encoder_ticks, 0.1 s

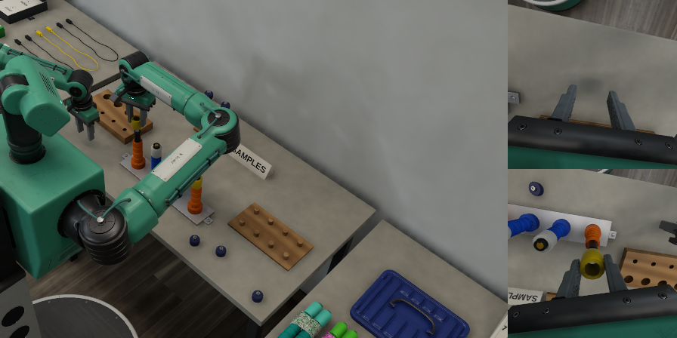R joints 101 0 -93 89 -79 88 -111, 500 137 208, 0 -1 -100, -33 94 -1, 34. L joints 90 71 -106 125 80 -76 56, 445 338 52, 1 0 -100, 0 100 0, 46. Torso joints 596. Base. Camera -439 -969 1477, 59 40 -71, 65 -75 12
3200,2052,989,3060,1149,3045,785,34,3070,2856,843,3473,2959,1178,2680,46,596,0,0,2048

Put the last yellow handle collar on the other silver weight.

3192,2050,986,3054,1150,3044,785,28,3070,2856,843,3473,2959,1178,2680,46,596,0,0,2048
